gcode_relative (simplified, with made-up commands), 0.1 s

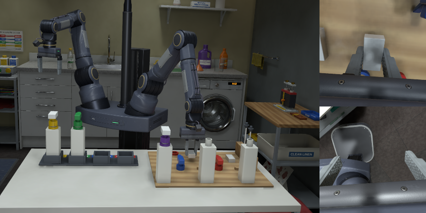R 307 -258 357, 0 0 -100, 0 -100 0, 110. L 262 513 45, 0 0 -100, 50 -87 0, 30. Base. Camera 1867 1034 635, -90 -38 -22, -40 91 5

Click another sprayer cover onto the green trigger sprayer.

T2 G91 G1 X13.2 Y-20.6 Z10.7 A-0.4 B-0.3 C0.0 S0.8
